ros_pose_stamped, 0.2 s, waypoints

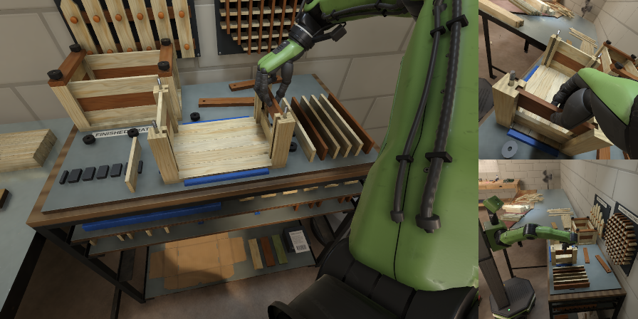R 485 -411 998, -14 9 -99, 42 90 2, 5, tips 15 36 124, 24 57 125, 6 57 125, -10 43 56. Base. Head -35 47. Camera 116 -47 1321, 56 -39 -73, -58 -82 0
pose: {position: {x: 0.4848, y: -0.4110, z: 0.9979}, orientation: {x: -0.216, y: -0.973, z: -0.030, w: 0.077}}
gripper: {position: 0.0052}
thumb: {thumb_x: 0.0146, thumb_y: 0.0365, thumb_z: 0.1242}
index: {index_x: 0.0243, index_y: 0.0565, index_z: 0.1251}
middle: {middle_x: 0.0062, middle_y: 0.0567, middle_z: 0.1248}
ring: {ring_x: -0.0099, ring_y: 0.0431, ring_z: 0.0557}
base: {forward: 0.0000, left: 0.0000, turn_left: 0.000}
head: {pan: -0.614, tilt: 0.819}

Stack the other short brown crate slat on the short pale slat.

pose: {position: {x: 0.4854, y: -0.4105, z: 0.9777}, orientation: {x: -0.216, y: -0.973, z: -0.030, w: 0.076}}
gripper: {position: 0.0000}
thumb: {thumb_x: 0.0147, thumb_y: 0.0469, thumb_z: 0.1210}
index: {index_x: 0.0233, index_y: 0.0519, index_z: 0.1234}
middle: {middle_x: 0.0055, middle_y: 0.0516, middle_z: 0.1228}
ring: {ring_x: -0.0099, ring_y: 0.0431, ring_z: 0.0558}
